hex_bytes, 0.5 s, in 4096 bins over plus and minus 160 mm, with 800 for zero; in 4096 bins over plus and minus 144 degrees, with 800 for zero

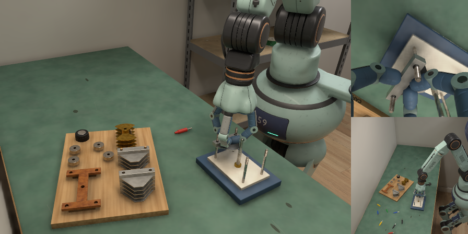R 137 432 610, -3 100 -9, 54 -6 -84, 10, tips 0 -20 132, 5 6 132, -9 7 130. Base. Camera 497, 2 52 86, 100 -3 0

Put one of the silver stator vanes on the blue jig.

8097F889C800800800FFF800800800800800800800800800800800800
